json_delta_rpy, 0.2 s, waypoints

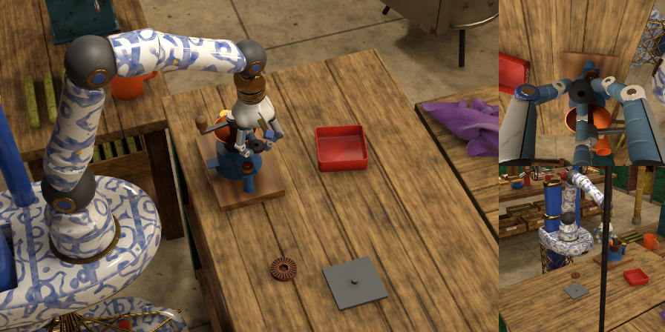R 473 30 978, 1 0 -100, -91 41 -1, 28, tips 0 -23 146, 19 11 146, -18 11 146. Base. Camera 179 -1192 2295, 15 66 -74, 96 -27 -5

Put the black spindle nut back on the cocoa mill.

{"arm": {"position": {"x": -17.9, "y": 73.1, "z": 52.5}, "rotation": {"roll": 0.0, "pitch": 0.1, "yaw": 14.8}, "grip": 0.10, "thumb": {"thumb_x": 0.0, "thumb_y": 12.1, "thumb_z": -5.1}, "index": {"index_x": -16.2, "index_y": -9.5, "index_z": -8.4}, "middle": {"middle_x": 16.0, "middle_y": -11.0, "middle_z": -9.0}}}
